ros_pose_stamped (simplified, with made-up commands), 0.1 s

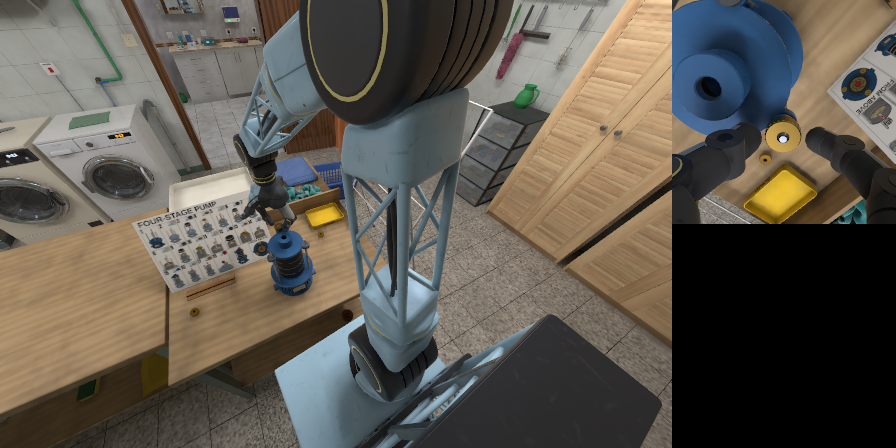R 555 65 1076, -1 0 -100, 84 55 -1, 35, tips 0 -31 176, 30 120 161, 0 28 178, -30 125 157. Base. Camera 8 162 1631, 58 -35 -73, -51 -86 0
pose: {position: {x: 0.5550, y: 0.0652, z: 1.0758}, orientation: {x: -0.475, y: -0.880, z: 0.002, w: 0.002}}
gripper: {position: 0.0351}
thumb: {thumb_x: 0.0000, thumb_y: -0.0305, thumb_z: 0.1760}
index: {index_x: 0.0303, index_y: 0.1205, index_z: 0.1607}
middle: {middle_x: 0.0000, middle_y: 0.0279, middle_z: 0.1784}
ring: {ring_x: -0.0303, ring_y: 0.1247, ring_z: 0.1568}
base: {forward: 0.0000, left: 0.0000, turn_left: 0.000}

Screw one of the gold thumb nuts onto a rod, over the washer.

pose: {position: {x: 0.5551, y: 0.0652, z: 1.0739}, orientation: {x: -0.298, y: -0.954, z: 0.002, w: 0.001}}
gripper: {position: 0.0318}
thumb: {thumb_x: 0.0000, thumb_y: -0.0275, thumb_z: 0.1760}
index: {index_x: 0.0303, index_y: 0.1246, index_z: 0.1568}
middle: {middle_x: 0.0000, middle_y: 0.0249, middle_z: 0.1784}
